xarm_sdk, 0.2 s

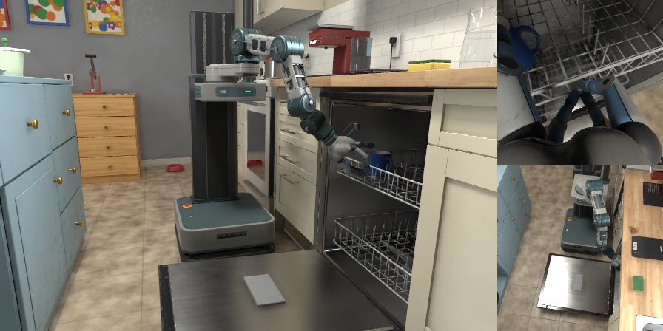R 600 420 570, 26 69 -68, 49 -70 -52, 121, tips 0 -126 135, 14 0 157, 0 14 158, -13 0 158. Camera 1673 -328 869, -94 27 -22, 27 96 0
arm.set_servo_cartesian([600.3, 420.3, 569.6, -142.3, -31.3, 13.2])
arm.set_gripper_position(642)
arm.move_thumb(0.0, -126.5, 135.4)
arm.move_index(14.4, 0.0, 157.0)
arm.move_middle(0.0, 13.8, 157.6)
arm.move_ring(-13.5, 0.0, 158.0)

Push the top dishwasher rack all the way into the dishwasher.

arm.set_servo_cartesian([600.1, 424.6, 569.2, -142.2, -31.4, 13.2])
arm.move_index(16.8, 0.0, 157.9)
arm.move_middle(0.0, 14.0, 158.0)
arm.move_ring(-13.4, 0.0, 158.0)
